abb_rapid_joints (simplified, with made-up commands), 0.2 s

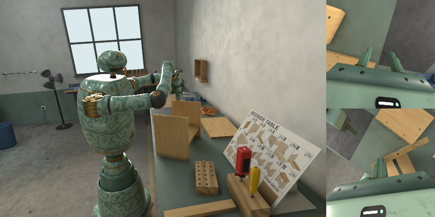R joints 98 -8 -63 85 113 -117 -114, 449 160 1128, 21 37 -91, 87 -50 0, 0. L joints 93 73 -76 113 135 -123 98, 426 373 1011, -1 -1 -100, -28 96 0, 50. Torso joints 301. Base. Camera 575 -1039 1443, -18 93 -32, 98 17 -7
T_ROB_R: MoveAbsJ [97.7,-7.5,-62.9,84.7,112.5,-116.7,-113.7], v10, fine, tool0;
T_ROB_R: g_MoveTo 0.0;
T_ROB_L: MoveAbsJ [93.3,73.5,-76.2,113.1,135.1,-122.6,98.4], v10, fine, tool0;
T_ROB_L: g_MoveTo 49.8;
Set_torso [301.0];
Set_base [0.0,0.0,0.0];

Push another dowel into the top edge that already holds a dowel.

T_ROB_R: MoveAbsJ [96.9,-7.4,-63.3,85.1,111.6,-116.2,-113.9], v40, fine, tool0;
